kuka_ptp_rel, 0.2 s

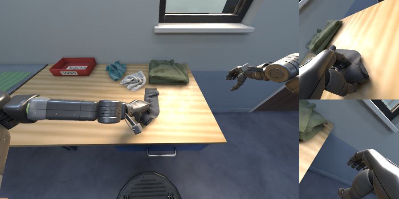R joints 74 77 -53 101 61 -63 35, 562 -459 922, 17 -3 -98, 97 -17 18, 63, tips 15 8 124, 21 86 125, 4 86 125, -12 86 122, -28 88 110. L joints 97 39 -100 128 43 -55 61, 429 16 820, 10 -9 -99, -73 68 -13, 50, tips 16 -22 125, 21 -85 127, 4 -90 125, -12 -92 121, -27 -90 109. Torso joints 186. Base. Head -2 39. Camera 157 -5 1266, 66 -3 -75, -4 -100 0

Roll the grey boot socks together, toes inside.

R: GRIP(63.1)
L: PTP_REL {A1 0.45, A2 -0.37, A3 -0.22, A4 -0.48, A5 1.71, A6 -0.37, A7 -0.72}
L: GRIP(16.9)
L: SET_thumb({thumb_x 0.6, thumb_y -8.0, thumb_z -3.5})
L: SET_index({index_x 0.0, index_y 9.6, index_z -2.6})
L: SET_middle({middle_x 0.0, middle_y 9.6, middle_z -1.1})
L: SET_ring({ring_x 0.0, ring_y 6.7, ring_z 0.0})
L: SET_little({little_x 0.1, little_y 5.3, little_z 1.1})
